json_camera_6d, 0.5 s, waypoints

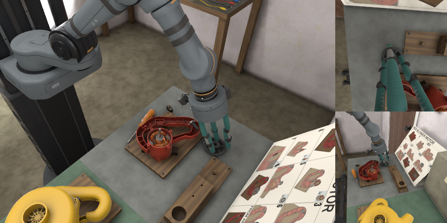R 161 100 788, 29 74 61, 9 61 -78, 42. Camera 670, 2 -68 -73
{"arm": {"position": [0.161, 0.100, 0.788], "rotation": [0.952, -0.286, -0.112, 0.092, 0.614, -0.784], "gripper": 0.042}}

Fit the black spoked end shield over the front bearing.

{"arm": {"position": [0.161, 0.099, 0.786], "rotation": [0.952, -0.283, -0.116, 0.087, 0.614, -0.785], "gripper": 0.030}}
